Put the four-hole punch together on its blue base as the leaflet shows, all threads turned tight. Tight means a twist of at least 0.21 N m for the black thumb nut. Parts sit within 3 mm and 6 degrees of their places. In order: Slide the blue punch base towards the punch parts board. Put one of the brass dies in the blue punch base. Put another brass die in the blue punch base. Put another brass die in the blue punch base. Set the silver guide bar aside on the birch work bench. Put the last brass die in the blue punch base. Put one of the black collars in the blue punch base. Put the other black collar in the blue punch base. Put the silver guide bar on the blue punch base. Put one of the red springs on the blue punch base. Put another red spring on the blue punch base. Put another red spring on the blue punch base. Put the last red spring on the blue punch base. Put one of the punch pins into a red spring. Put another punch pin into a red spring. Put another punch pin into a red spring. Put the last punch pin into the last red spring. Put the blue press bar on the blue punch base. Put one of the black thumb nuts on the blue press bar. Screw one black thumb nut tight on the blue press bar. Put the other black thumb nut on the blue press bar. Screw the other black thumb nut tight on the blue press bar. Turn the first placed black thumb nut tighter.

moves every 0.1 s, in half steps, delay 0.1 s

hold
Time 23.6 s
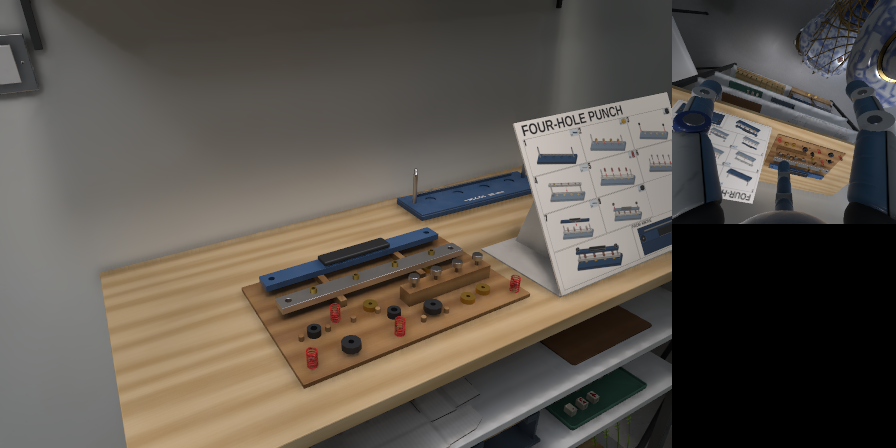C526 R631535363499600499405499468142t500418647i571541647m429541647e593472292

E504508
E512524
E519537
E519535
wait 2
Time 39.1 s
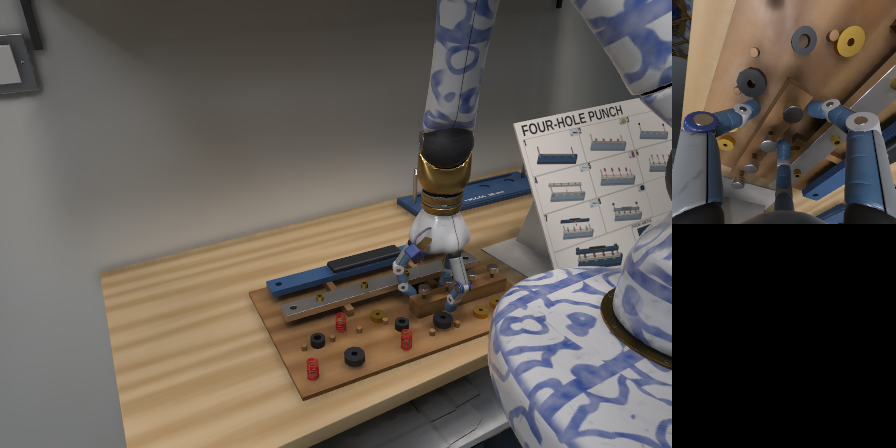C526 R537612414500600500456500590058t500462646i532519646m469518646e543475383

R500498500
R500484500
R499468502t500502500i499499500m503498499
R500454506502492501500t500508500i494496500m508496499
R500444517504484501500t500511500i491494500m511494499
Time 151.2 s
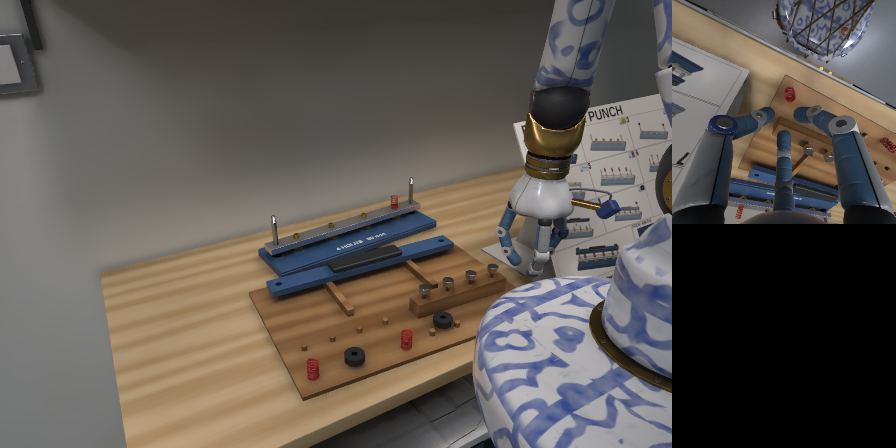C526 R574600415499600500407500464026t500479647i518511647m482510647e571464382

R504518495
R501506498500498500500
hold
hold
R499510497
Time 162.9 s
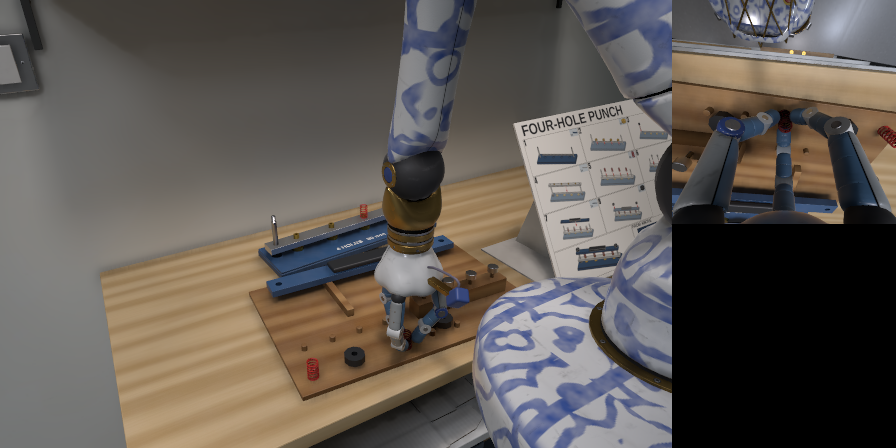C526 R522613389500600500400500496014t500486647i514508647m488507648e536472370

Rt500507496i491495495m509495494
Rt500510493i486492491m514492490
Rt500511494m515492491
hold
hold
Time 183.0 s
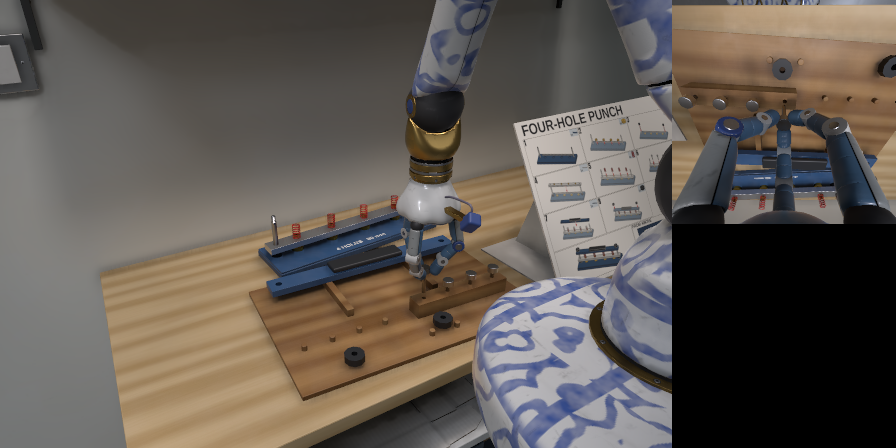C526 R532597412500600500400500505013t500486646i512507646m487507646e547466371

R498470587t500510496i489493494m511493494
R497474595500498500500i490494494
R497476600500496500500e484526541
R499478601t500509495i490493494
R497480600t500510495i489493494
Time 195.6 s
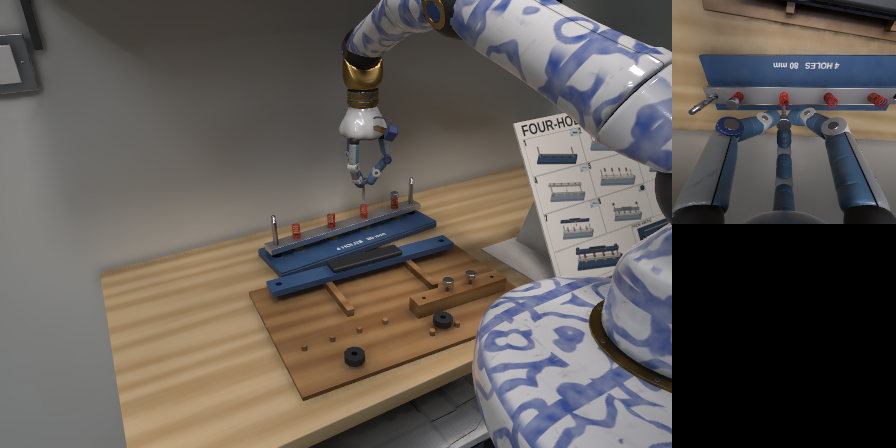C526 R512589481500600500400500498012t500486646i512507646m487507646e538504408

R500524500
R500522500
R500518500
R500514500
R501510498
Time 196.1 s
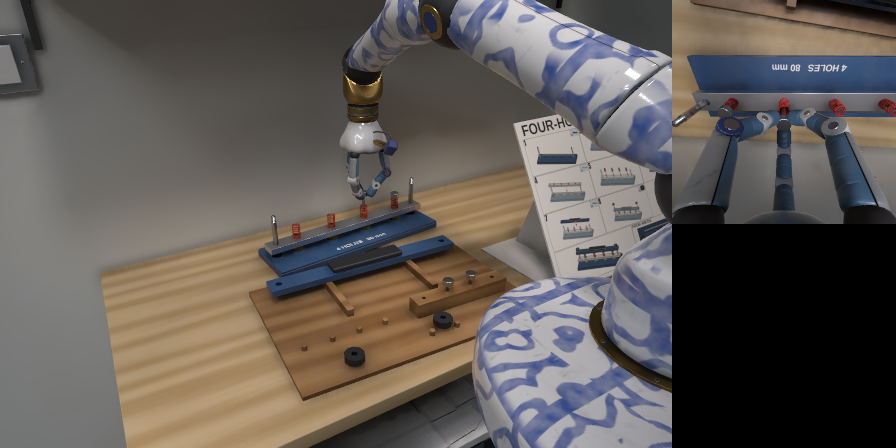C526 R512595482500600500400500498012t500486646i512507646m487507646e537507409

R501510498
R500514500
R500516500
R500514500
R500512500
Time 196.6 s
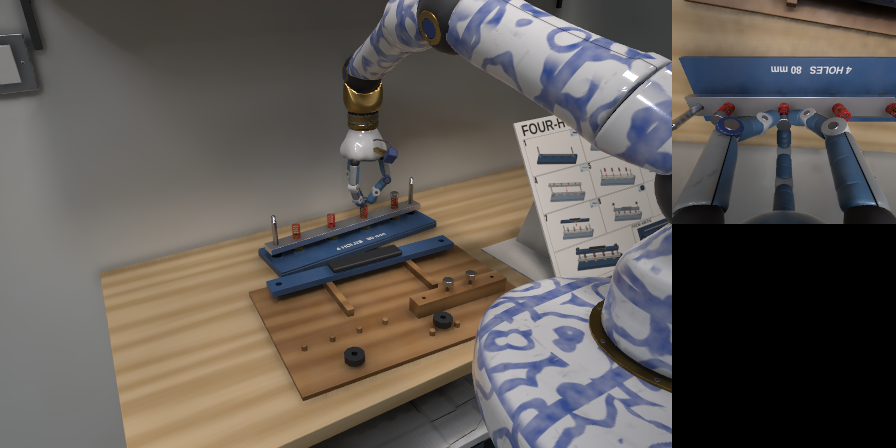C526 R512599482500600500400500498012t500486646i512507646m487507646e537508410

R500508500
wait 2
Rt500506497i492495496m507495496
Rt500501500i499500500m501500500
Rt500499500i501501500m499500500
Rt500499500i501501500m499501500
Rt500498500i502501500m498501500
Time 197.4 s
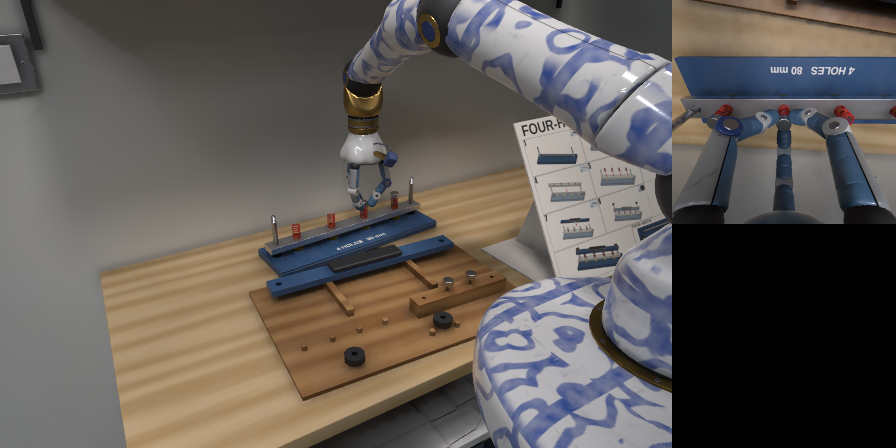C526 R512601482500600500400500498015t500485647i513507647m486508646e537509410

Rt500497500m498501500
Rt500495500i505503500m496502500
hold
hold
hold
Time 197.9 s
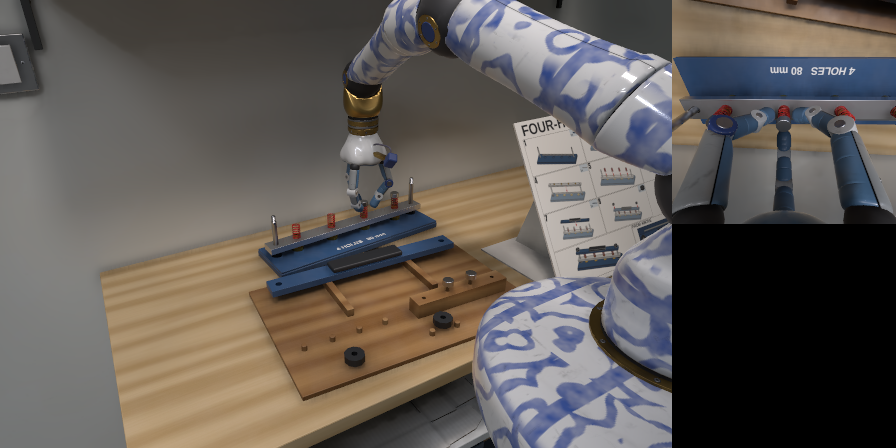C526 R512601482500600500400500498025t500479647i518510647m482510646e537509410

R500492500
R500478500
R504464495
R508452486
R516452465500502500500e499442465
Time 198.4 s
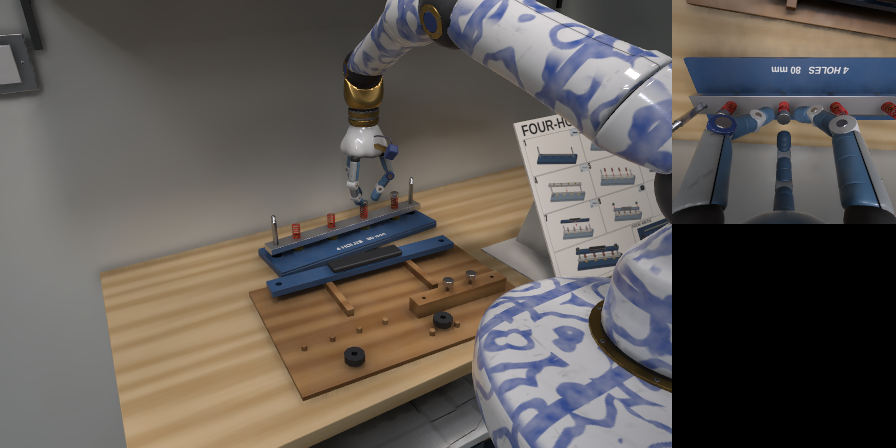C526 R512596481500600500400500498027t500479647i519511647m481511646e537507409

R525460441
R532470422498502499500
R539480412498502499500
R541490406498502499500
R542498405499504497500
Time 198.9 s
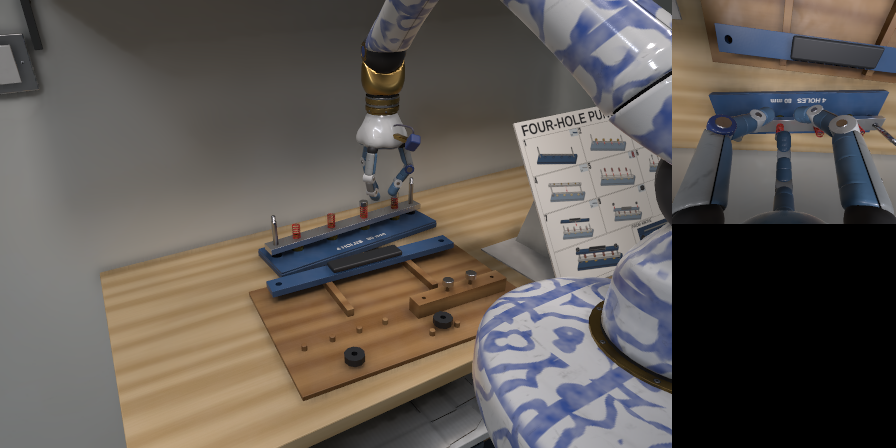C526 R520587462499600501400499500027t500479647i519511647m481511646e539486396

R542502405
R542506405498502499500e519452447
R542510405498502499500
R541514406
R540516408496502499500
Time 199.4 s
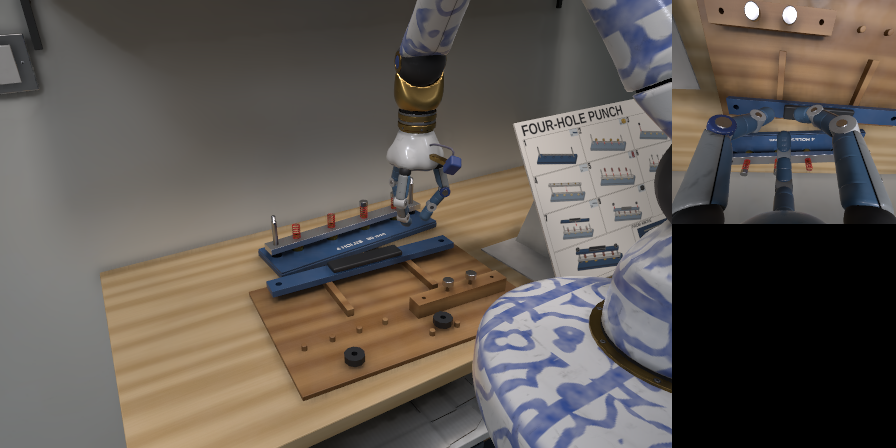C526 R530589439499600501400499502027t500479647i519511647m481511646e545471380

R538518414496504499500
R534522425
R528522438
R519524456498502499500
R510528474
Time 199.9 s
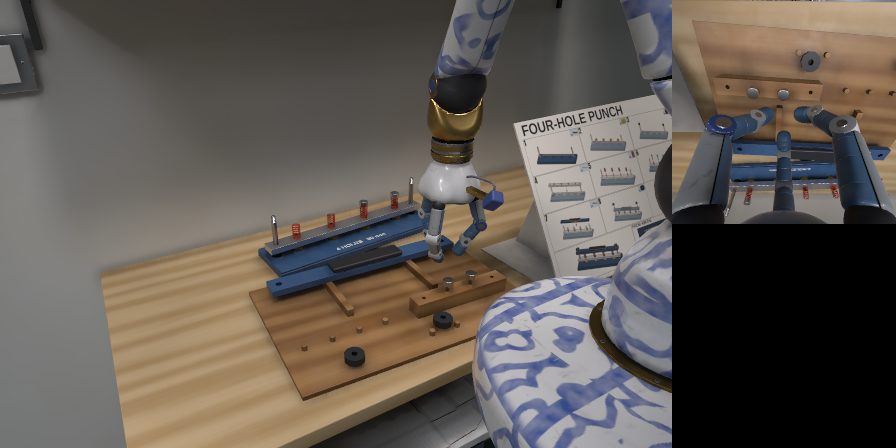C526 R541595416500600500400500504027t500479647i519511647m481511646e552465373

R504524489
hold
R502502501
hold
hold
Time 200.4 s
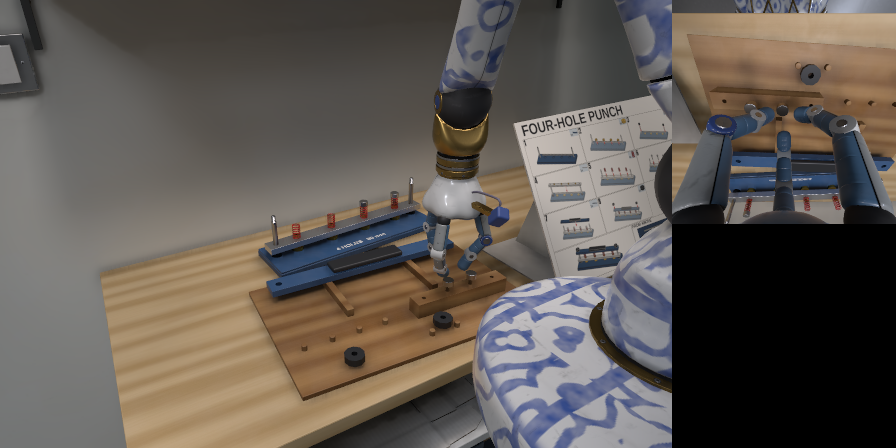C526 R542599414500600500400500505027t500479647i519511647m481511646e551466375

R500512500
R501524503
R501528503
R502528501
R501524498
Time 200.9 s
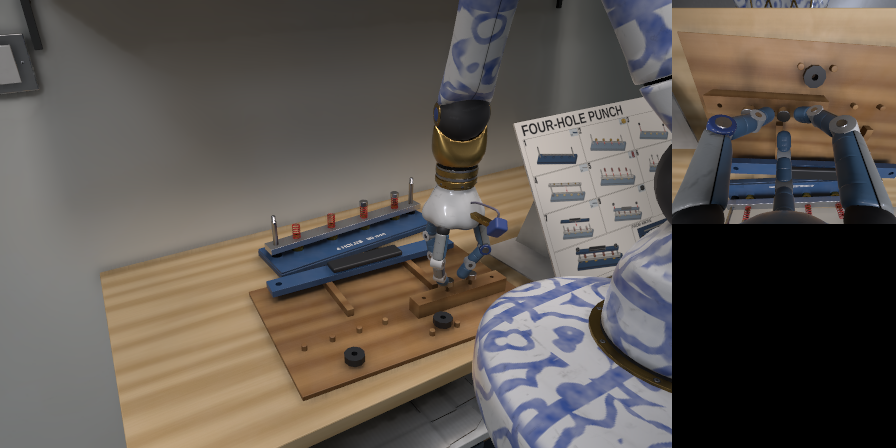C526 R542603414500600500400500505027t500479647i519511647m481511646e549468378

R500518500
hold
R500502500
hold
Rt500505500i495497500m504498500
hold
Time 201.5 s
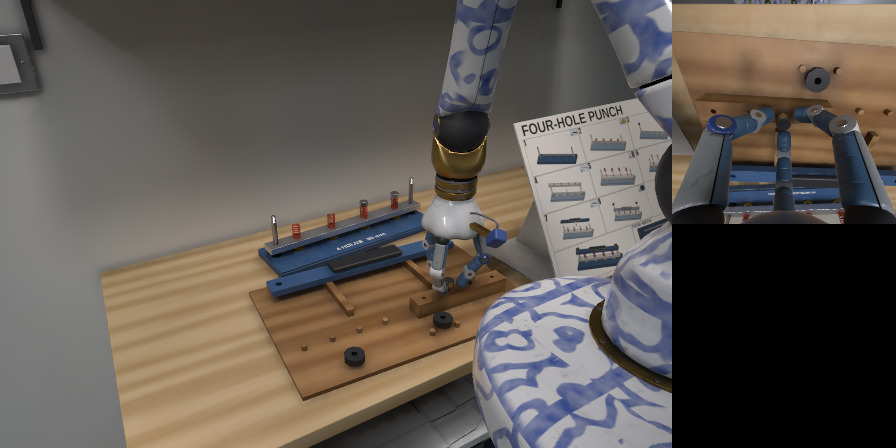C526 R542607414500600500400500505027t500479647i519511647m481511646e548470382

Rt500505500i495497500m504498500
Rt500505500i495497500m504498500
Rt500505500i495497500m504498500
Rt500500499i499500499m504498500
Rt500504498i495497497m504498498
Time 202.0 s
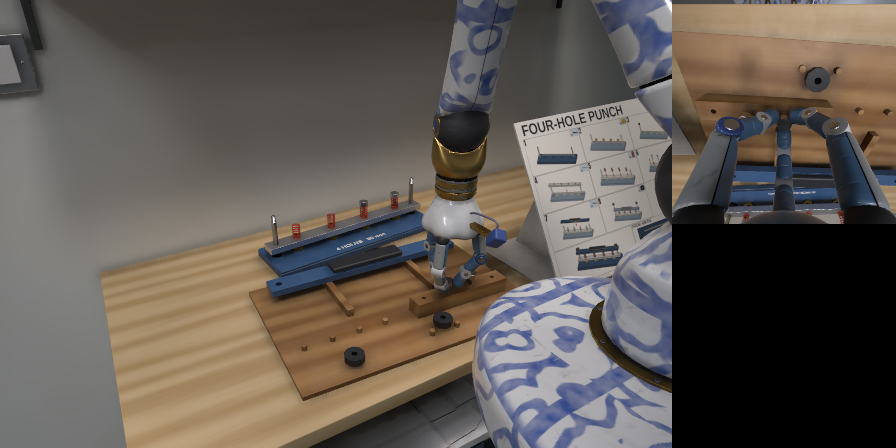C526 R542607414500600500400500505015t500485647i513508648m486508647e548470382

Rt500509495i489493493m509494494
Rt500511495i487492493m511493493
hold
hold
hold
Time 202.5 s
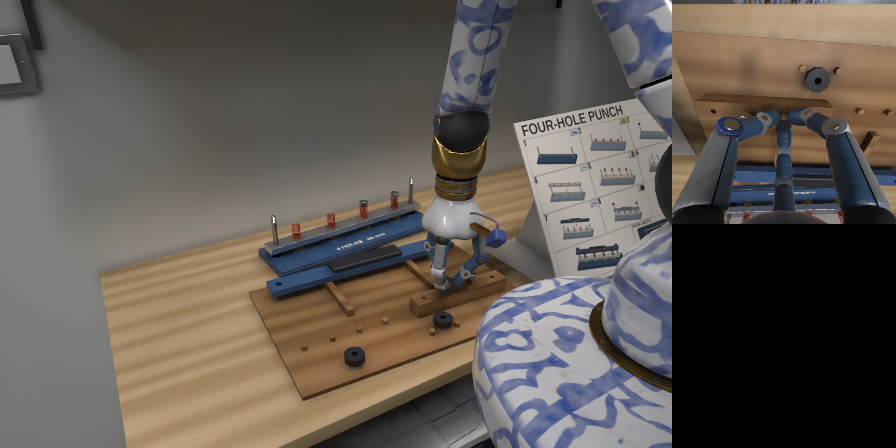C526 R542607414500600500400500505013t500486646i512507646m487507646e548470382

R500486500
R500470500
R497456501e505480461
R492450510
R472454532501498498500i487493493
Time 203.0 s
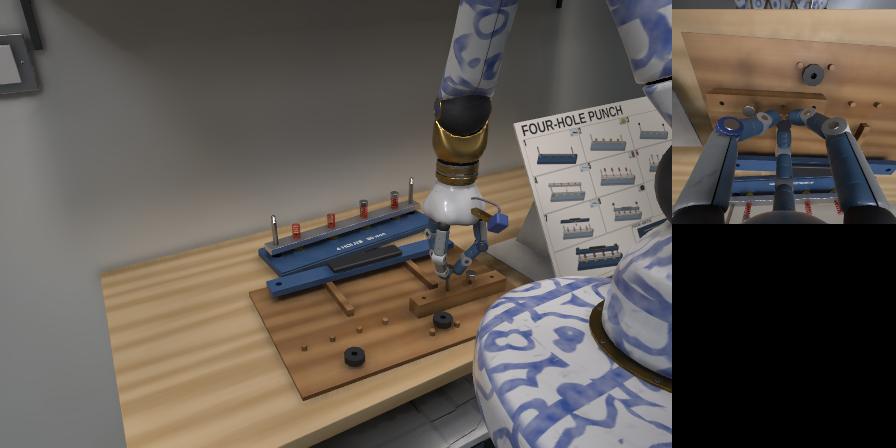C526 R541600415500600500400500505013t500486646i512507646m487507646e550467377

R457462554t500511495i486492492m513492493
R443468570500498500500t500510495i488493493m511493493
R438472577t500509496i489493494m510494494
R435476580500496500500t500510495i488493493m511493493
R434476581t500511495i486492492m513492493
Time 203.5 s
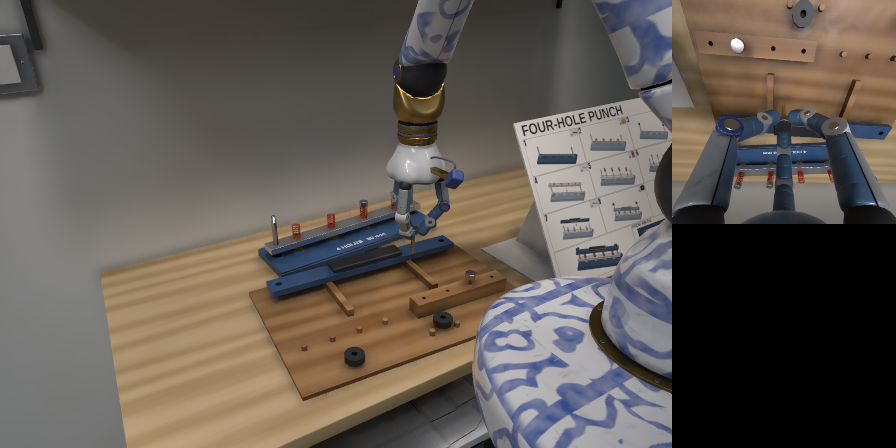C526 R528590431500600500400500503013t500486646i512507646m487507646e546469376

R435478580501496503500t500510495i488493493m511493494e463540533
R435480580t500511495i486492492m513492493e465544536
R433482579502498501500t500512494i485491491m514491492
R432486581502498501500t500513494i484490491m515491491
R437490579
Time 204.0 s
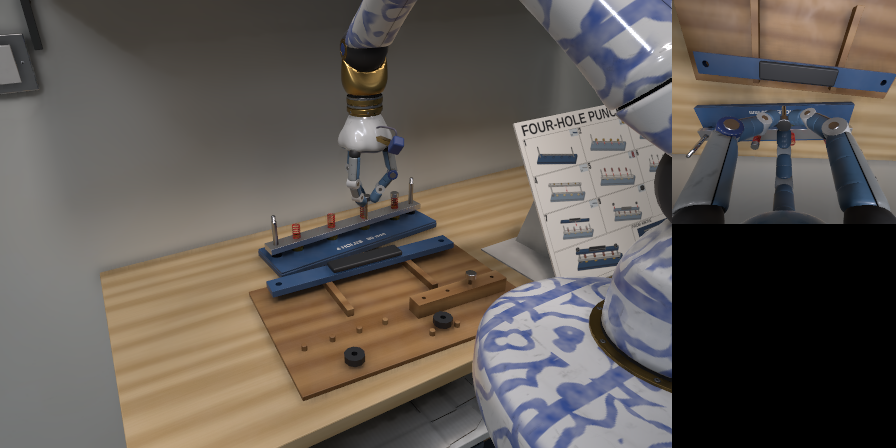C526 R509584453501600499400501500013t500486646i512507646m487507646e536481386

R442492572501498503500
R450496562501496503500
R459504550
R474516535
R486522518
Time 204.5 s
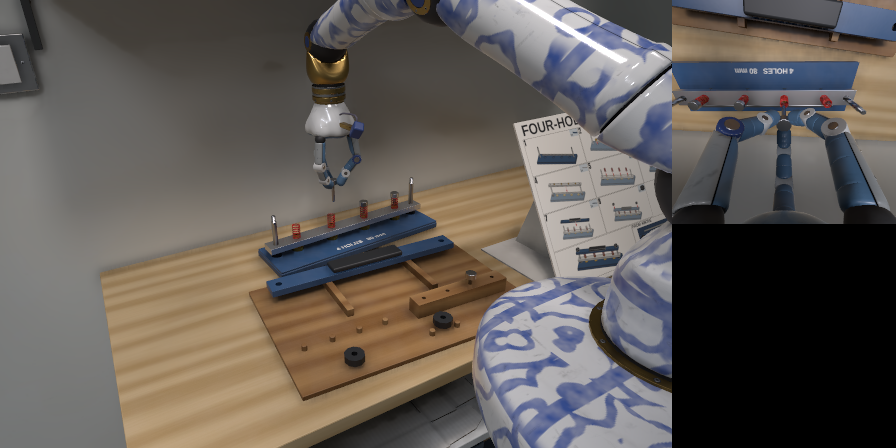C526 R496584470501600499400501498012t500486646i512507647m487507646e531499399

R495516507t500511495i487491492m513492493
Rt500509496i489493494m510494495
hold
hold
R501510498m511493494
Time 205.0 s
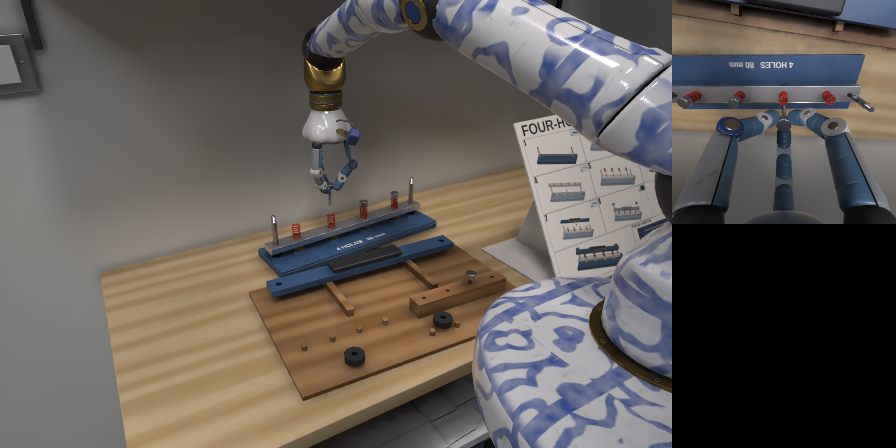C526 R495587471500600500400500498013t500486647i512507647m487507646e530503402

R503524499
R503528499
R500526500
R500526500
R500524500
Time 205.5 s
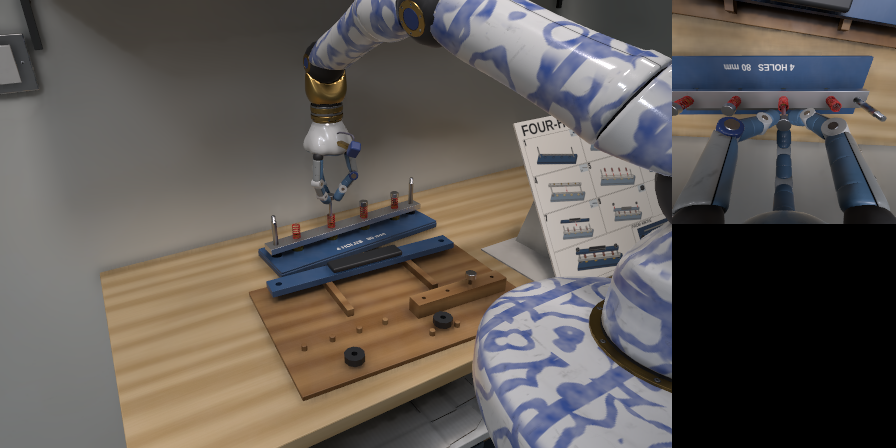C526 R495592471500600500400500498013t500486647i512507647m487507646e530505402

R500516500
R500512500
R503512499
R503512499
R500512500
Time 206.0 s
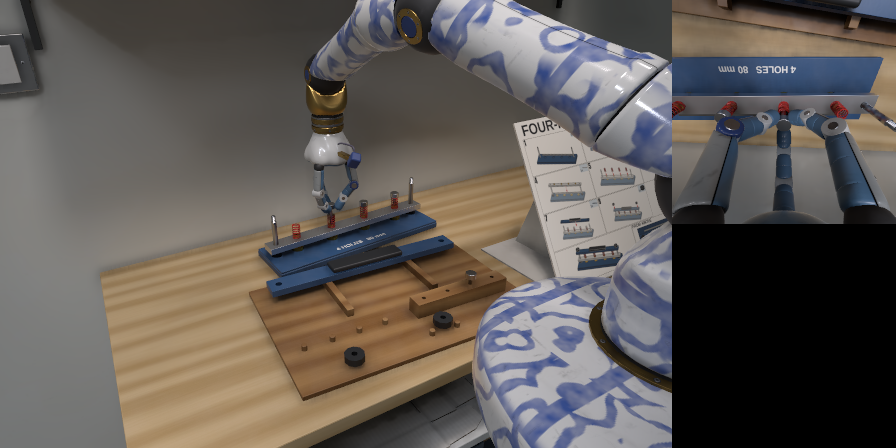C526 R495597471500600500400500498013t500486647i512507647m487507646e529507403

R500516500
R500516500
R500512500
R500506500t500510495i490492494
hold
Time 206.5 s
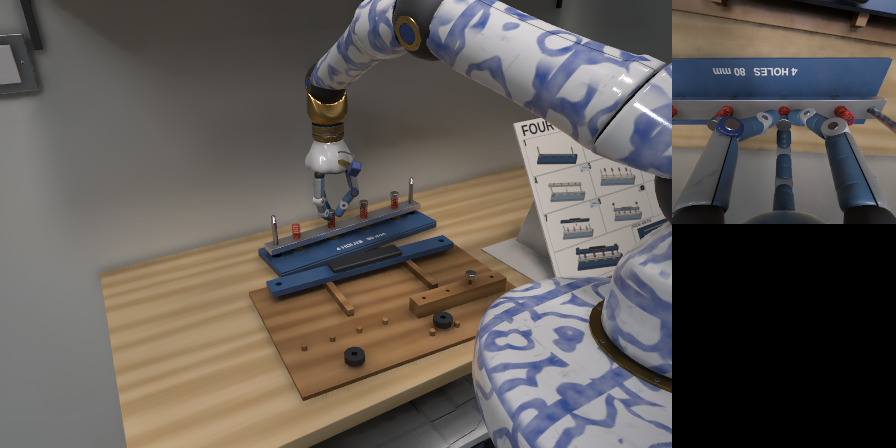C526 R495601471500600500400500498013t500486647i512507647m487507646e529509404

hold
Rt500505498i495496497m505497497
Rt500499500i499500500m501500500
Ri501500500m499500500
Rt500498500i501501500m499501500
Rt500498500i502501500m498501500
Rt500497500i502501500m498501500
Rt500495500i505503500m495503500
Rm497502500
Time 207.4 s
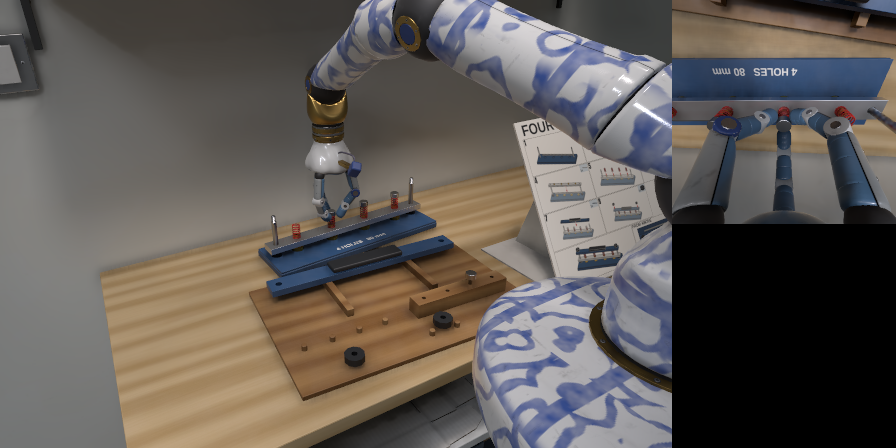C526 R495601471500600500400500498019t500482647i514508647m485509646e529509404

hold
hold
R500492500
R500478500
R507464494e500476485
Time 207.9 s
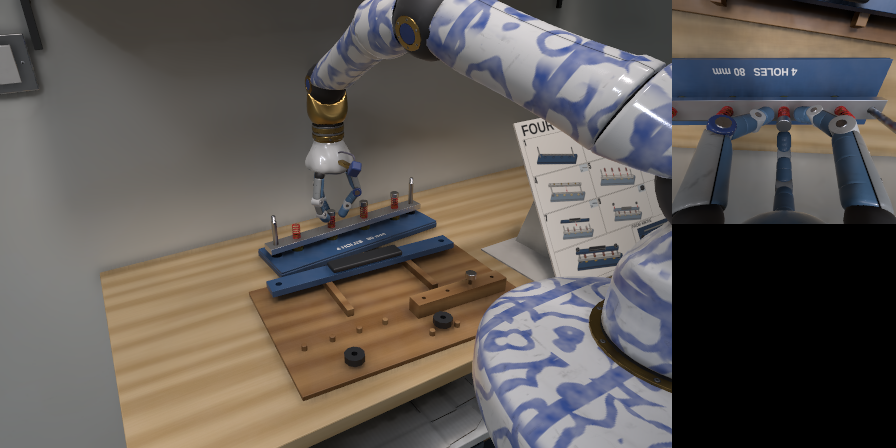C526 R495601471500600500400500498027t500478647i519511647m482511646e529509403

R518458481
R537460467
R553466452
R566476440500498500500
R574482432
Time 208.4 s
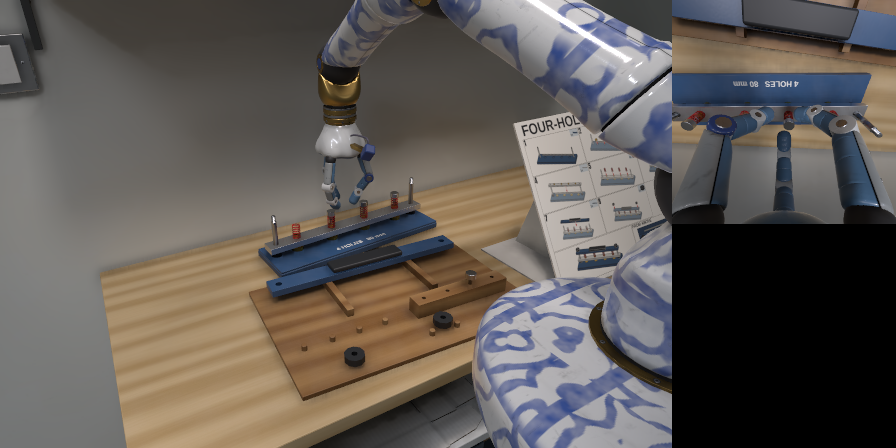C526 R502591464499600500400499498027t500478647i519511647m482511646e531495396

R580488428
R580492428
R580496428e532448457
R580500428e533454459
R578504427499498497500
